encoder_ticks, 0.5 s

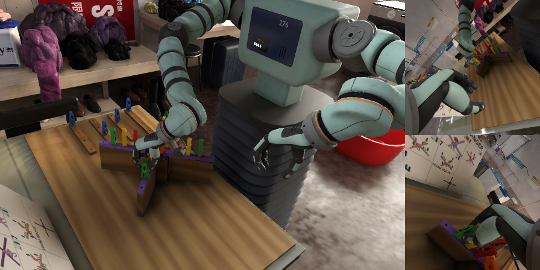R joints 82 5 -91 58 90 -111 158, 516 14 163, -1 -6 -100, 69 -72 4, 6, tips 12 26 104, 13 53 105, 6 37 53. L joints 38 87 -33 103 142 -78 -28, 417 337 341, 0 -1 -100, -34 94 -1, 31, tips 12 -18 104, 18 -61 105, 4 -62 105. Torso joints 358. Base. Camera 831 577 703, -56 -62 -55, -78 62 9
2979,2102,1010,2711,3071,780,3841,6,12,26,104,13,53,105,6,37,53,2483,3042,1678,3221,3659,1156,1727,31,12,-18,104,18,-61,105,4,-62,105,358,0,0,2048

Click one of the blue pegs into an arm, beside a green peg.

2978,2102,1010,2710,3071,781,3841,15,12,20,104,13,59,105,6,37,59,2483,3042,1678,3221,3659,1156,1727,31,12,-18,104,18,-60,105,4,-62,105,358,0,0,2048
